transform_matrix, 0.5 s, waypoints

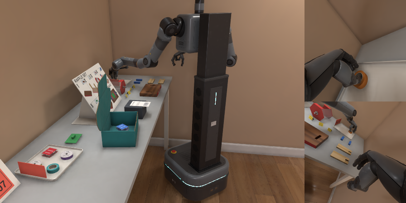R 389 -77 152, 0 1 -100, 76 64 0, 50, tips 17 14 124, 27 80 125, 6 80 124, -13 40 67. L 695 398 28, 28 0 -96, -96 3 -28, 26, tips 17 -25 124, 25 -68 125, 6 -68 124, -13 -40 67. Base. Camera -1315 1121 622, 82 -45 -36, -49 -87 -2
right matrix: -0.644 0.765 -0.001 0.389 0.765 0.644 0.006 -0.077 0.006 0.003 -1.000 0.152; gripper: 0.050; thumb: 0.017 0.014 0.124; index: 0.027 0.080 0.125; middle: 0.006 0.080 0.124; ring: -0.013 0.040 0.067
left matrix: -0.030 -0.959 0.280 0.695 -1.000 0.030 -0.004 0.398 -0.004 -0.280 -0.960 0.028; gripper: 0.026; thumb: 0.017 -0.025 0.124; index: 0.025 -0.068 0.125; middle: 0.006 -0.068 0.124; ring: -0.013 -0.040 0.067
base: 0.000 0.000 0.000

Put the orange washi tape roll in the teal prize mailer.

right matrix: -0.644 0.765 -0.002 0.390 0.765 0.644 0.007 -0.078 0.006 0.003 -1.000 0.152; thumb: 0.017 0.013 0.124; middle: 0.006 0.081 0.124
left matrix: -0.027 -1.000 0.012 0.685 -1.000 0.027 0.005 0.398 -0.005 -0.012 -1.000 0.020; gripper: 0.016; thumb: 0.017 -0.034 0.122; index: 0.025 -0.062 0.124; middle: 0.006 -0.064 0.124; ring: -0.013 -0.040 0.065
